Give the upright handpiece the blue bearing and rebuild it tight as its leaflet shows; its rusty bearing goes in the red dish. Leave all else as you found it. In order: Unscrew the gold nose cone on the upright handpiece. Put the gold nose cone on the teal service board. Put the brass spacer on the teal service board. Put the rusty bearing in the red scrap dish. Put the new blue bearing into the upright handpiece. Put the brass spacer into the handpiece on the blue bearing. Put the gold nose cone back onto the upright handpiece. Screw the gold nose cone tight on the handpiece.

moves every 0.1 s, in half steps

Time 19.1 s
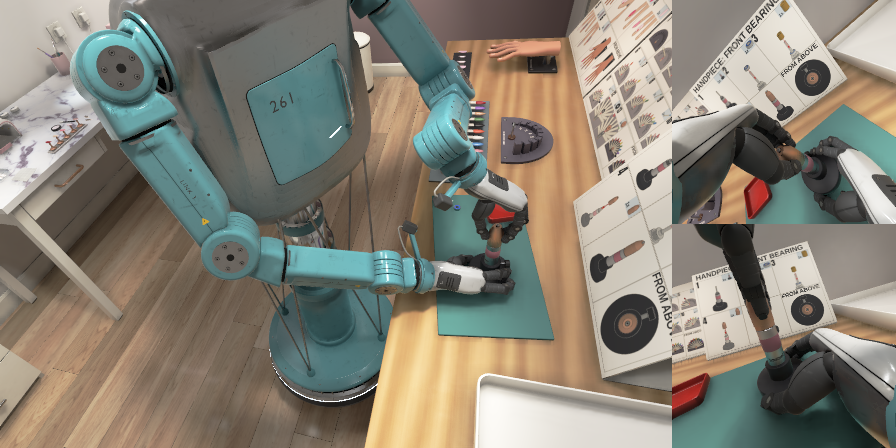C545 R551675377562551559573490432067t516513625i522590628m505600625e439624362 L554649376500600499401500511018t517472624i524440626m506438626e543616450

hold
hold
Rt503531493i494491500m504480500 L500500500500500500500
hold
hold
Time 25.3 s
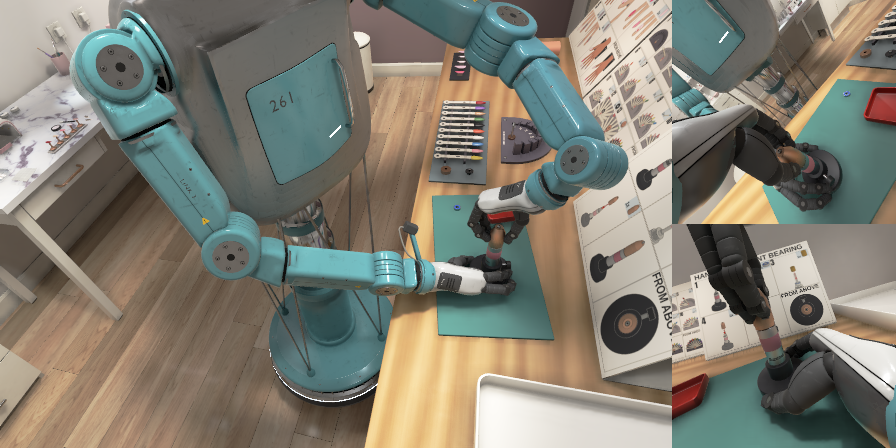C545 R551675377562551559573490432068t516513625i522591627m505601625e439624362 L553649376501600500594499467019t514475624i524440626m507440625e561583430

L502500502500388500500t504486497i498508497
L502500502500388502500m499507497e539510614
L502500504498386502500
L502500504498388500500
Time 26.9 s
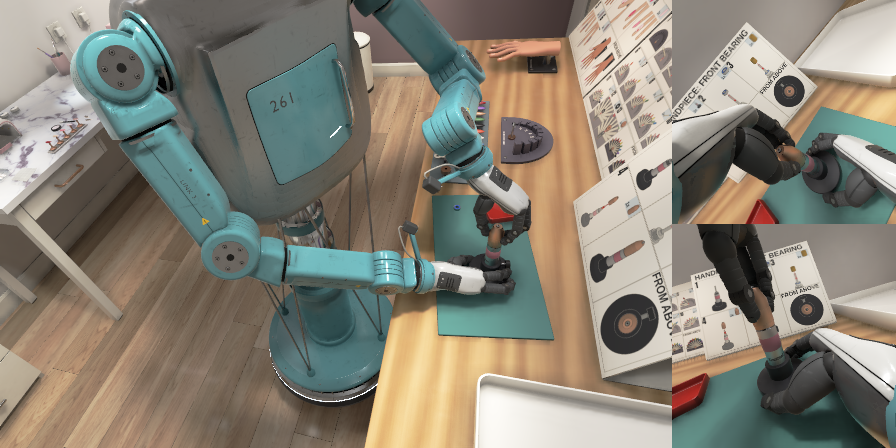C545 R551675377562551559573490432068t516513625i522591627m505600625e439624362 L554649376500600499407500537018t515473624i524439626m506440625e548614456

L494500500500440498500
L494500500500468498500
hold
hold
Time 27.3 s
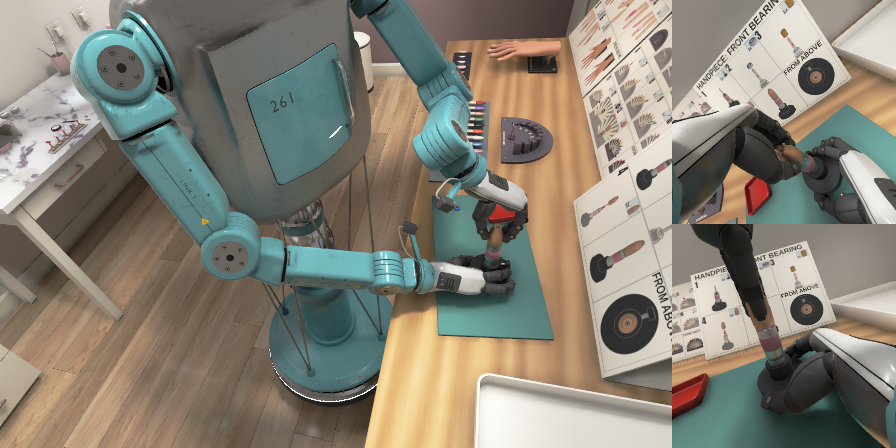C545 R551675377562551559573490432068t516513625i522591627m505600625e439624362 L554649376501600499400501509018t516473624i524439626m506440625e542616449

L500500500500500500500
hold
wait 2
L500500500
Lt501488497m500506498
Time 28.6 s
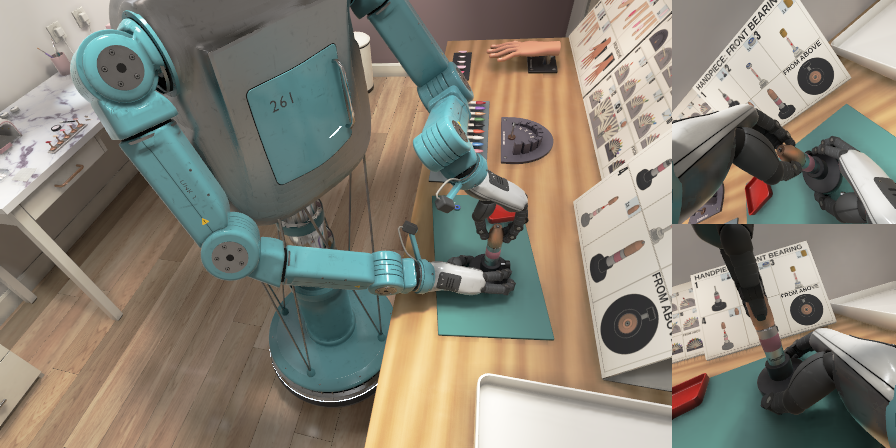C545 R551675377562551559573490432068t516513625i522591627m505600625e439624362 L554649376500600500400500509021t516474624i525438627m506439626e542616449

L496500498500518500500t500503500i499499499m500499499
L498500498500538500500t500503500i499498499m500498499
L500500500500568500500t500505500i499492499m500492499
L500500500500596500500t500502500i500492499m500491499e561466576
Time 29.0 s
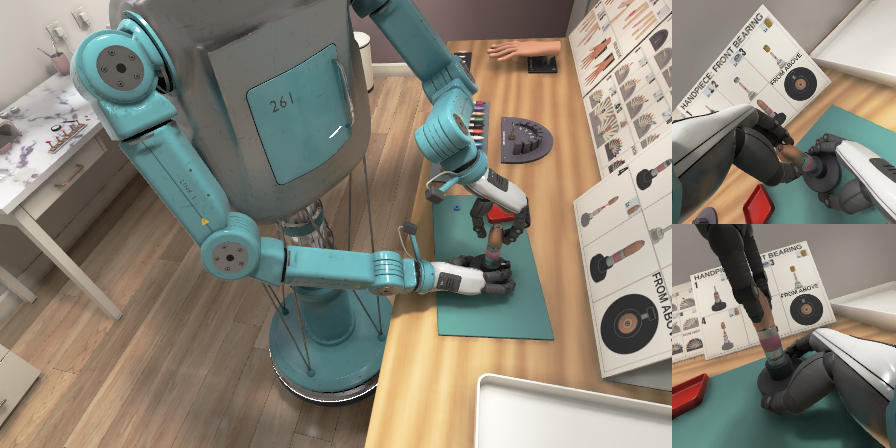C545 R551675377562551559573490432068t516513625i522591627m505600625e439624362 L553649376501600500407501537028t516477624i524434626m506435625e547615456

L500500500502610500500t499499500i500495500
L500500500500612502500i500499500m500498500
L500500500500612502500i500502500m500501501
L502500502500610502500
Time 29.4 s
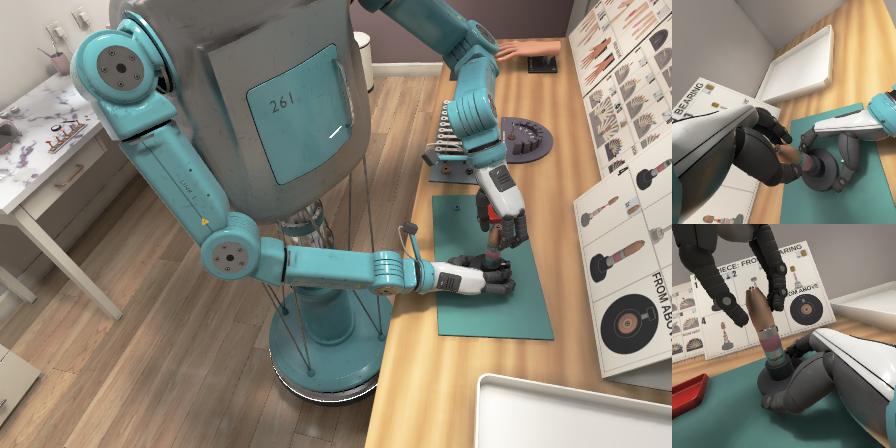C545 R551675377562551559573490432068t516513625i522591627m505600625e439624362 L553649376501600501464499593033t515477624i524429626m506429625e560603470

L502500500500604502500e557420506
L504498498498598502500e557408480
L508498500498590502500e544420465
L508498500500586502500e521454457
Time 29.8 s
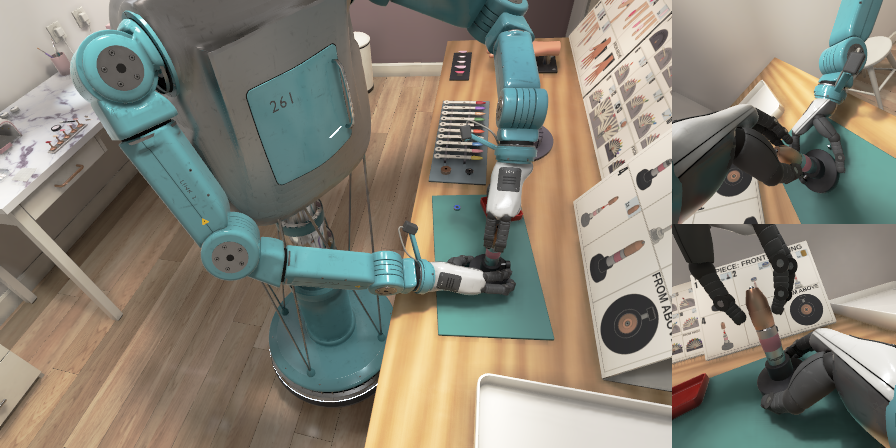C545 R551675377562551559573490432068t516513625i522591627m505600625e439624362 L553649376501600500536499593031t515477624i524430625m506430626e571587467

L504498498500588500500
L502498496500596500500
L502498498500606500500
L500500498502612500500
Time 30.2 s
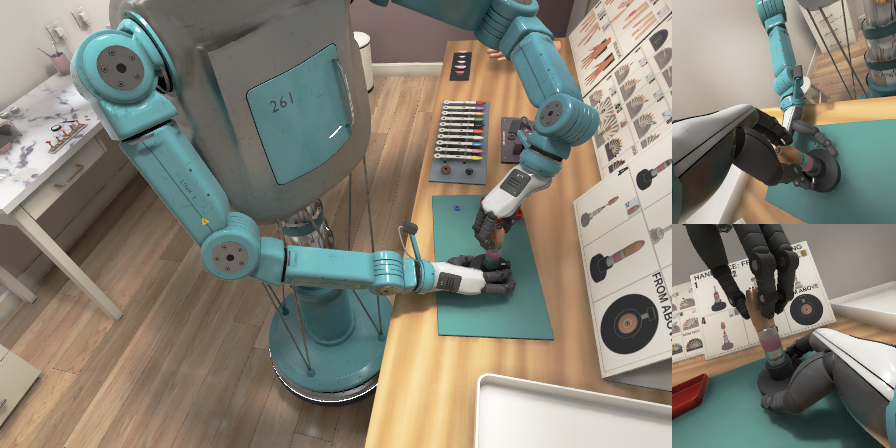C545 R551675377562551559573490432068t516513625i522591627m505600625e439624362 L553649376501600499588499547031t515477624i524430625m506430626e570586453

Rt505531494 L500500498502612500500
L500500500502612500500
L502500500502612498500e453476393
L502500500502612498500
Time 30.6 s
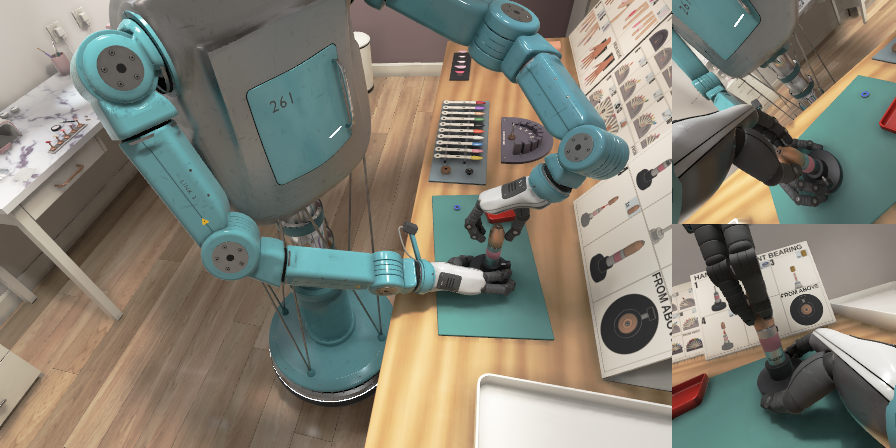C545 R551675377562551559573490432068t517513625i522591627m505600625e439624362 L553649376500600499594500467031t515477624i524430625m506430626e562583430

L502498500502608498500
L502500500502584496500
L502500500502556496500
L502500500502528498500
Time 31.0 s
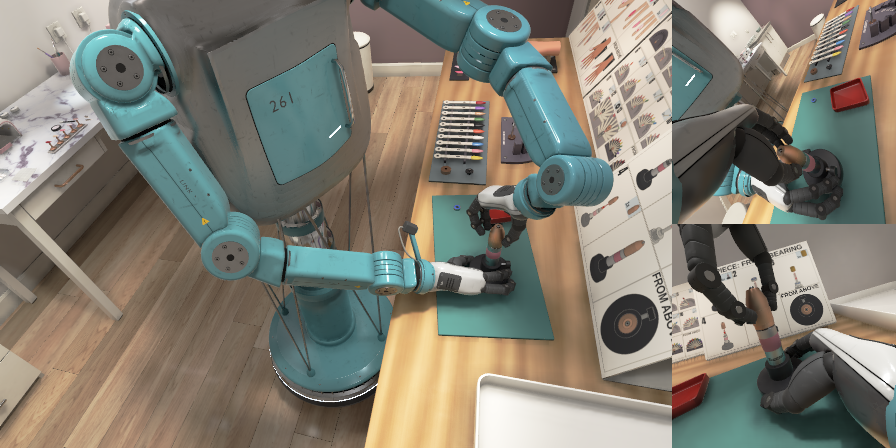C545 R551675377562551559573490432068t517513625i522591627m505600625e439624362 L553649376499600499557500418031t515477624i524430625m506430626e554580419

hold
hold
hold
L502500500500500498500
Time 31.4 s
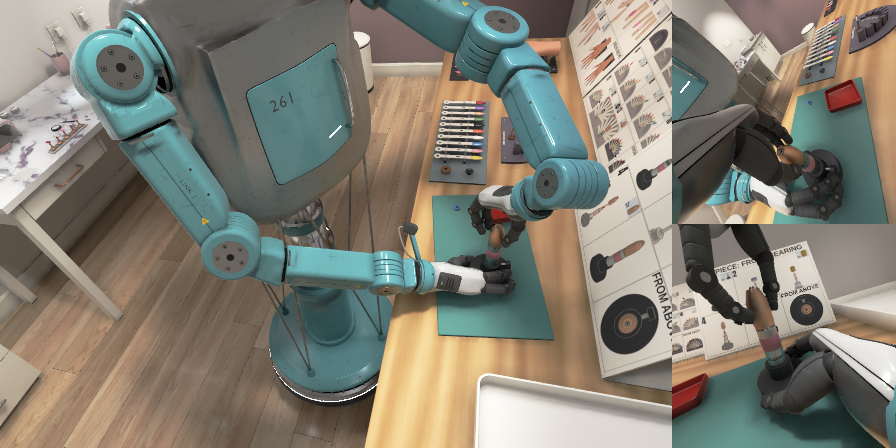C545 R551675377562551559573490432068t517513625i522591627m505600625e439624362 L553649376500600500554500416031t515477624i524430625m506430626e553580418

Lt500495500i500505500m500505500
hold
L502502500t500495500i500505500m500506500
L502502500500498500500t500501500i500505500m500506500
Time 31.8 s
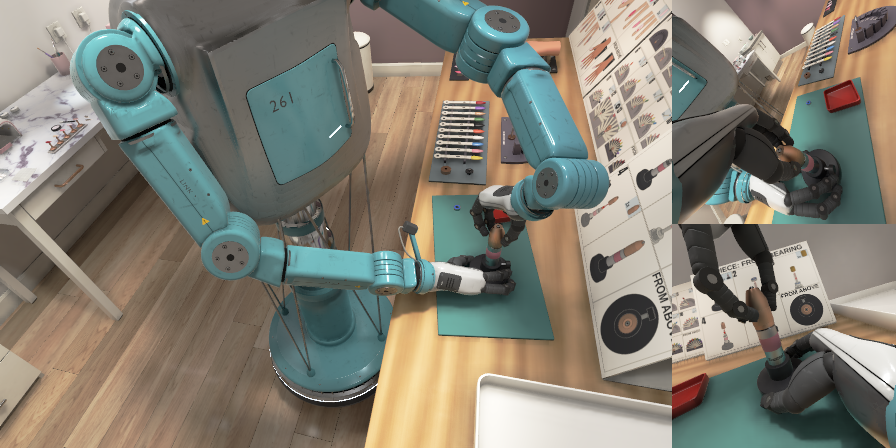C545 R551675377562551559573490432068t517513625i522591627m505600625e439624362 L553649376501600500554499416023t515473625i524435625m506435626e553580418

Li500505500m500506500
Li500505500m500506500
L502500500500498500500t501495499i500501499m500501499
Lt501488498i499502499m500502498
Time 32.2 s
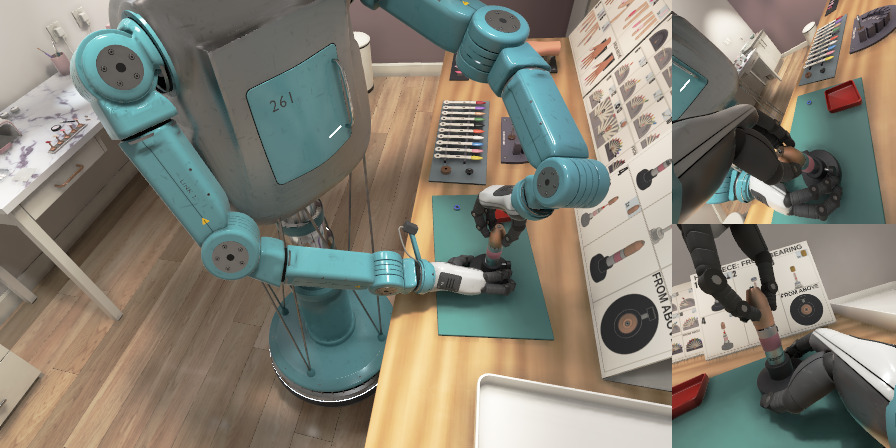C545 R551675377562551559573490432068t517513625i522591627m505600625e439624362 L553649376501600500555499417021t515474624i524438625m506438626e554580419

L502500500500490500500t502484496i499504498m500504497
L500500500500476500500m500506497
L500500500500450500500t502486496i499506498m500507497e519502521
L500500500500418500500
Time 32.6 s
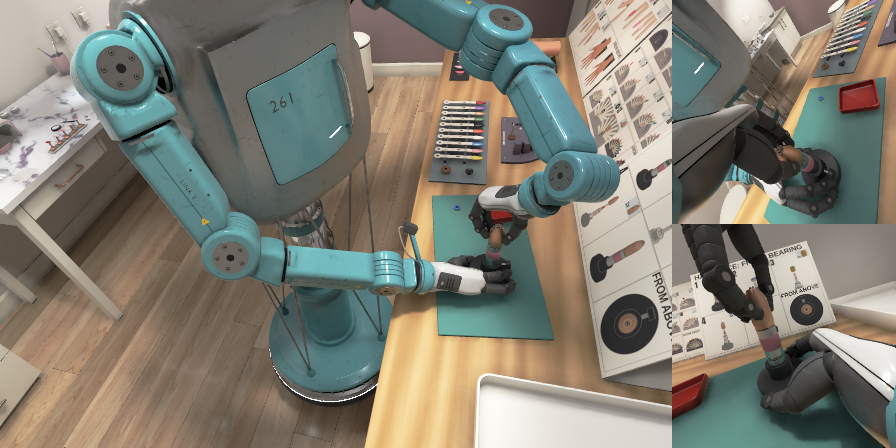C545 R551675377562551559573490432068t517513625i522591627m505600625e439624362 L553649376501600500576499435019t515472624i524438625m506438625e555581421

L500500502498396500500
L502500502498388502500e554516593
L502500502498388502500
L500500502500388502500
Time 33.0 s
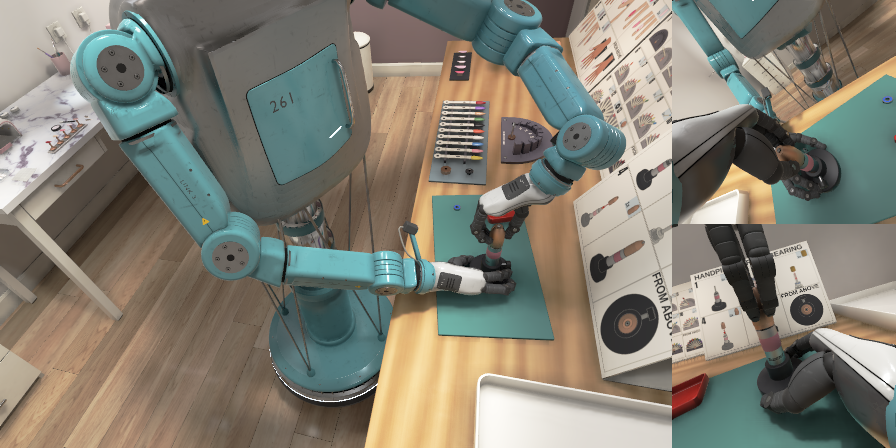C545 R551675377562551559573490432068t517513625i522591627m505600625e439624362 L553649376501600500599499510019t514472624i524438625m506438625e566584439

L500500502498388502500
L502500502498388502500e525500607
L502500502498392500500
L500500502498402500500
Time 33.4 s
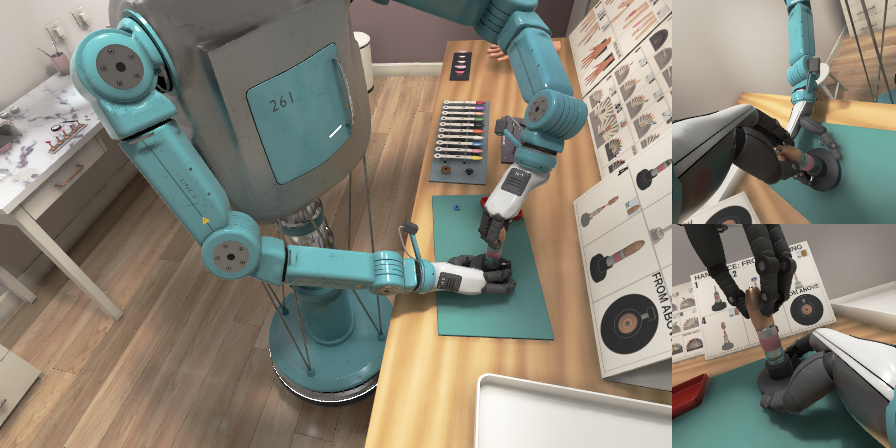C545 R551675377562551559573490432068t517513625i522591627m505600625e439624362 L554649376502600501562498579019t514471624i524438625m506437625e571584460

L496500502498412502500e500512558
L496500502498414502500e481544549
L496500502498412500500e462574540
L498500502498406500500e449584523
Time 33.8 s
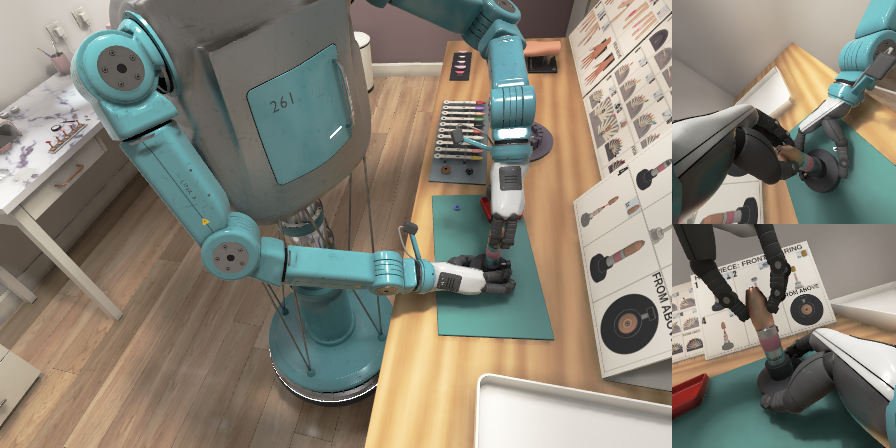C545 R551675377562551559573490432068t517513625i522591627m505600625e439624362 L553649376500600501502499600019t514471624i524438625m506437626e568592470

L500500502498396500500
L500500500500390500500t504488497i499507498m499509497
L500500500500388498500
L498500500500386498500
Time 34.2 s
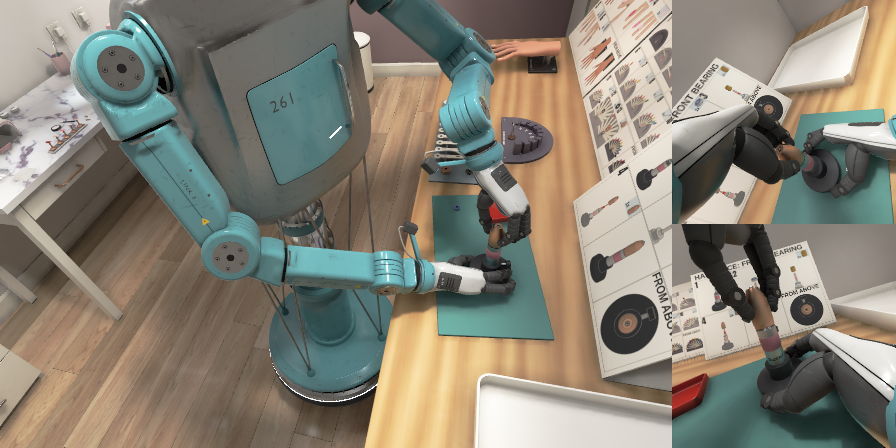C545 R551675377562551559573490432068t517513625i522591627m505600625e439624362 L554649376500600500429500570018t515471624i524437625m506438625e556608466

L498498500500386498500
L498498500500400498500
L498500500500428498500e456518439
L498500500500456498500
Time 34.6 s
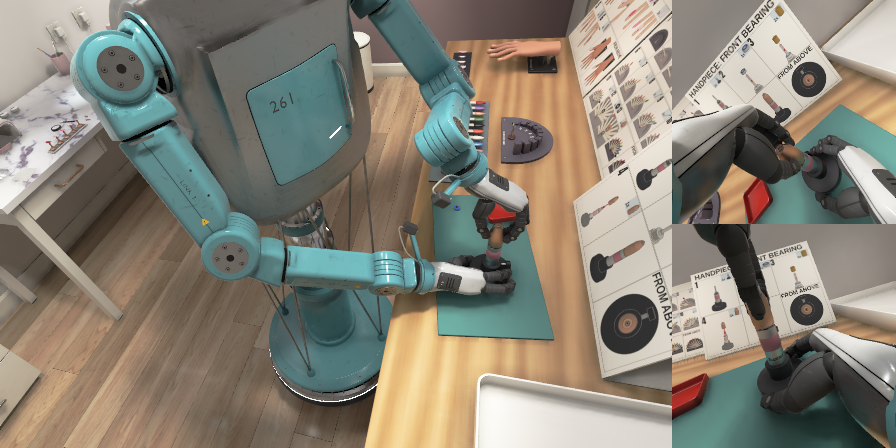C545 R551675377562551559573490432068t517513625i522591627m505600625e439624362 L554649376500600499401500514018t516471624i524437625m506438625e544616451

L498500500502480500500
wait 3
Lt501493499i499504499m500504499
Lt500499500i500501500m500501500
L498500500500502500500t500501500i500499500m500499500
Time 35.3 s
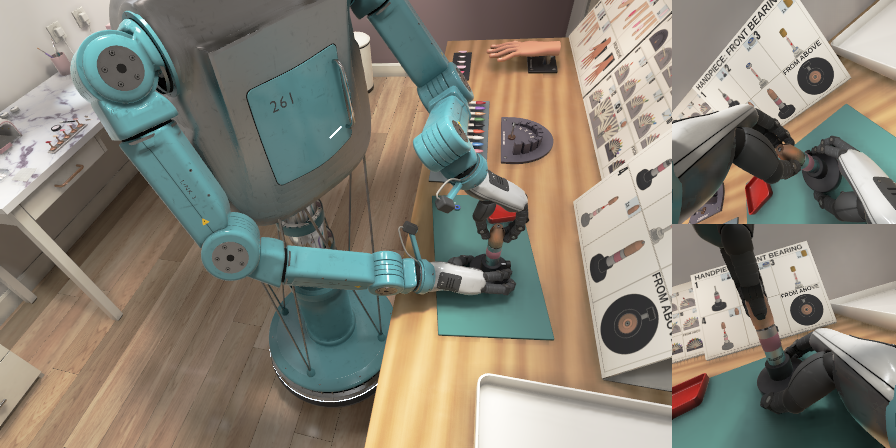C545 R551675377562551559573490432068t517513625i522591627m505600625e439624362 L554649376500600500400500509019t516472624i524437626m506438626e542616449

L500500500500504500500t500502500i500498500m500499500
L500500500500518500500m500498499
L500500500500536500500t500503500i500498500m500498500
L500500500500568500500t500503500i500495500m500493499
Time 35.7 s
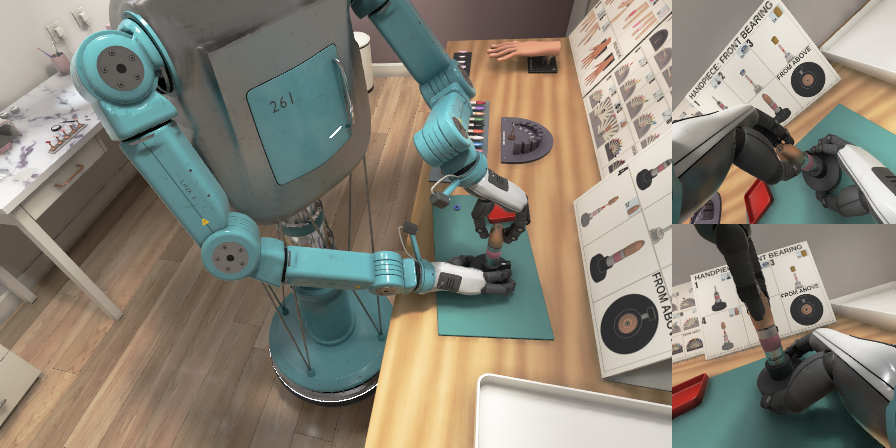C545 R551675377562551559573490432068t517513625i522591627m505600625e439624362 L553649376500600500403500523024t515474624i525434626m506435626e544616452

L502500500500596500500i499495500m500494500e561464576
Rt503531493i495491501 L502500500500608500500i499497500m501496500
L500500500500612500500
L500500500500612502500
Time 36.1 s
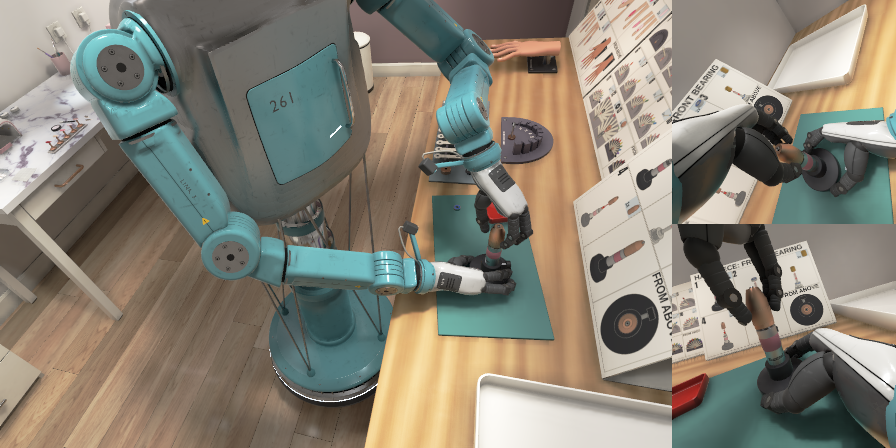C545 R551675377562551559573490432067t517513625i522591628m505600625e439624362 L553649376501600501446500584031t515476624i524430626m506429626e557607467

L502500500500610502500m500501500
L502498500498604502500e557420506
L502498500498598502500e557408482
L506498500500592502500e544420465
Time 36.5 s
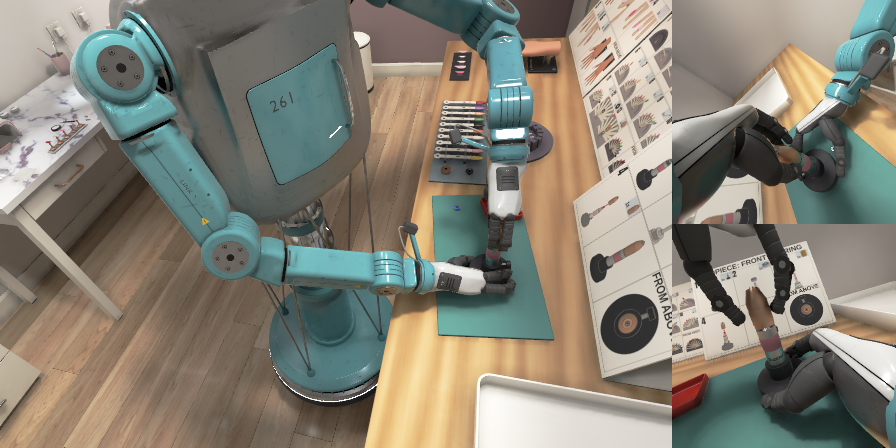C545 R551675377562551559573490432067t516513625i522591628m505601625e439624362 L553649376501600501521499598031t515476624i524430626m506430626e569590470

L508496498500586502500
L506498498500586502500
L502498498500596502500
L500498498500608500500
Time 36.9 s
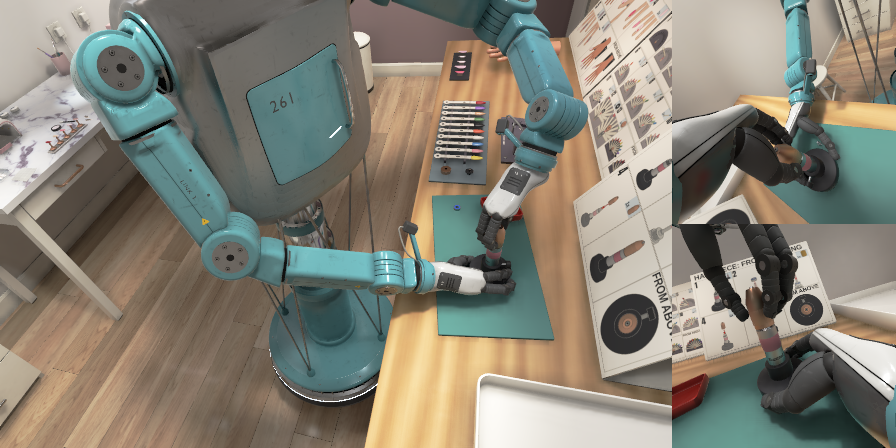C545 R551675377562551559573490432067t516513625i522591628m505601625e439624362 L554649377501600501577499564031t515476624i524430626m506430626e570586458

L500498496500612500500
L500500498500612500500e471484386
L502500498502612500500
L502500498502612498500
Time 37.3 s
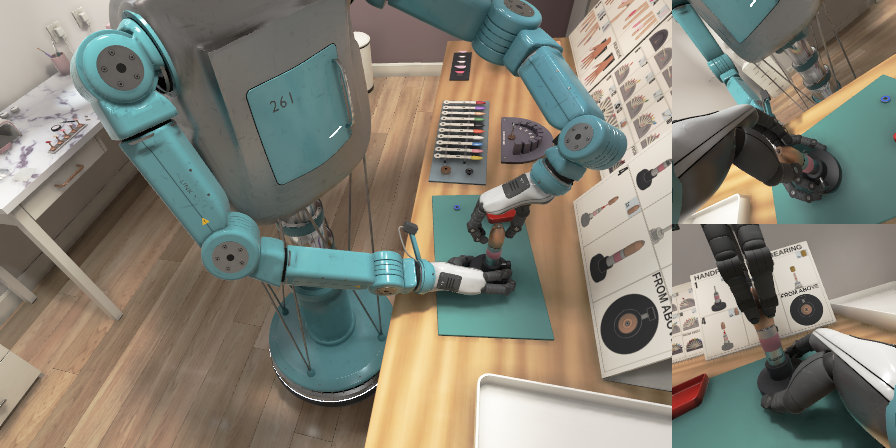C545 R551675377562551559573490432067t516513625i522591628m505601625e439624362 L553649376499600499599500487031t515476624i524430626m506430626e564584435

L500500500502612496500
L502498500502608496500
L502498500502584498500
L502500500502554498500
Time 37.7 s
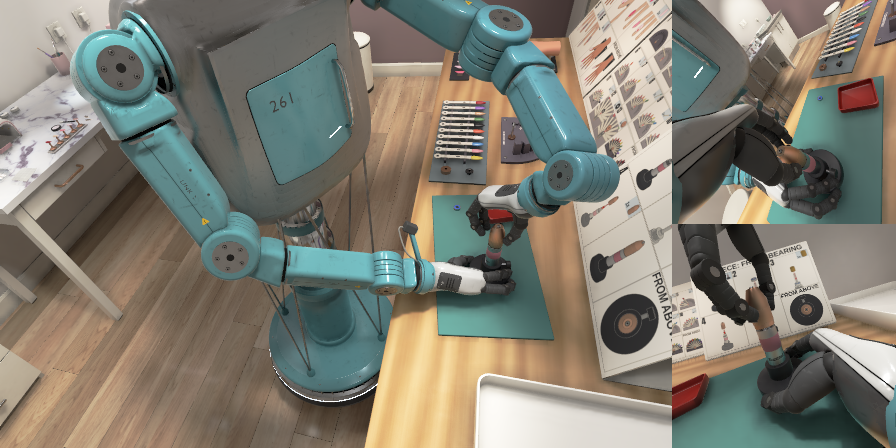C545 R551675377562551559573490432067t516513625i522591628m505601625e439624362 L553648376499600499564500423031t515476624i524430626m506430626e555581420

L504500500502528498500
hold
hold
hold
hold
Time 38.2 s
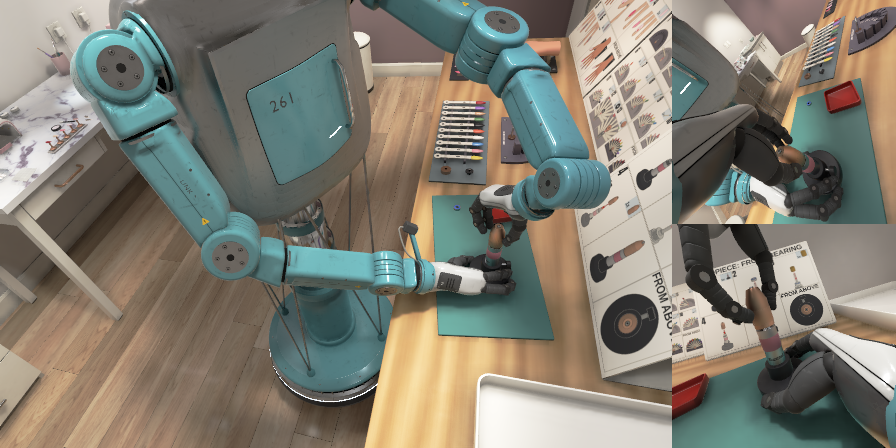C545 R551675377562551559573490432067t516513625i522591628m505601625e439624362 L554648376500600500554500416031t515476624i524430626m506430626e553580418

Lt500498500i500504500m500503500
Lt500495500i500506500m500506500
L500502498500498498500i500506500
Lt500501500i500506500m500506500
L500500500500498500500i500506500m500506500
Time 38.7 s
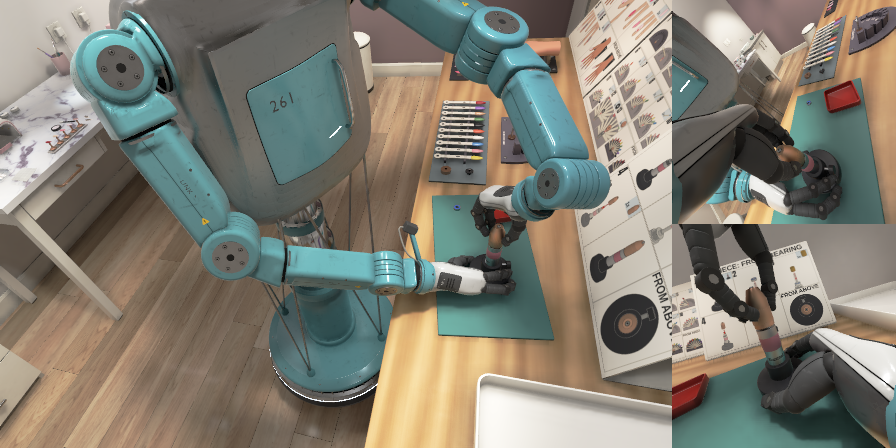C545 R551675377562551559573490432067t516513625i522591628m505601625e439624362 L554649376501600500555500416022t516474624i524436626m506436626e553580418

Li500504500m500506500
Lt500496499i500502499m500502499
L502502500500496500500t500490498i499503498m500502498
L502502500500484500500t501485497i499506498m500504497e506496506
